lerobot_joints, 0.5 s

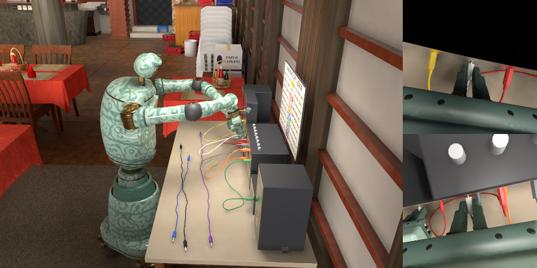R joints 112 10 -103 67 -120 85 -146, 665 -51 159, 38 -1 -93, 0 -100 1, 11. L joints 105 16 -110 71 -125 77 -141, 666 113 64, 38 9 -92, 0 -100 -9, 10. Torso joints 249. Base. Camera 504 -1852 1013, -4 90 -43, 100 4 0
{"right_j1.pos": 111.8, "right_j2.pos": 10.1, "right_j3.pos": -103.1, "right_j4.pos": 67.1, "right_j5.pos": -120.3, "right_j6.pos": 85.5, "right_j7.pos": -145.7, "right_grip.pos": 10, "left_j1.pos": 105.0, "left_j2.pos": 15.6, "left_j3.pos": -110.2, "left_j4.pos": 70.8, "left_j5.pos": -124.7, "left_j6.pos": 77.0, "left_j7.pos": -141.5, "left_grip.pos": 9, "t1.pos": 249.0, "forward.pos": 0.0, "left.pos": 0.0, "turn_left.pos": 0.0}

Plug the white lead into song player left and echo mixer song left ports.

{"right_j1.pos": 110.7, "right_j2.pos": 8.1, "right_j3.pos": -102.9, "right_j4.pos": 61.3, "right_j5.pos": -119.5, "right_j6.pos": 84.3, "right_j7.pos": -149.0, "right_grip.pos": 0, "left_j1.pos": 103.9, "left_j2.pos": 13.8, "left_j3.pos": -109.7, "left_j4.pos": 65.6, "left_j5.pos": -123.7, "left_j6.pos": 75.7, "left_j7.pos": -144.3, "left_grip.pos": 0, "t1.pos": 248.9, "forward.pos": -0.2, "left.pos": 0.0, "turn_left.pos": 0.0}
